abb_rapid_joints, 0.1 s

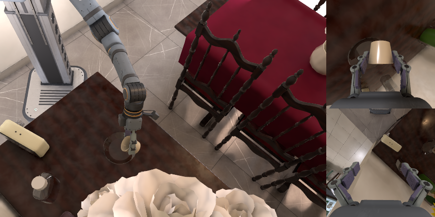R joints 107 -22 10 7 -116 24, 608 21 408, 0 0 -100, 0 100 0, 106. L joints 35 38 62 44 -72 -96, 652 499 79, 52 -6 -85, 84 22 49, 61. Torso joints 823. Camera 965 471 1051, -43 15 -89, 6 99 14
T_ROB_R: MoveAbsJ [106.9,-22.3,10.4,7.0,-115.9,24.5], vmax, fine, tool0;
T_ROB_R: g_MoveTo 106.0;
T_ROB_L: MoveAbsJ [34.7,38.1,61.6,44.1,-72.2,-96.2], vmax, fine, tool0;
T_ROB_L: g_MoveTo 61.1;
Set_torso [823.4];

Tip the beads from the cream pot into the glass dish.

T_ROB_R: MoveAbsJ [106.7,-22.2,10.8,6.9,-116.1,24.5], vmax, fine, tool0;
T_ROB_L: MoveAbsJ [29.4,36.8,70.0,35.1,-69.6,-90.6], vmax, fine, tool0;
T_ROB_L: g_MoveTo 51.4;
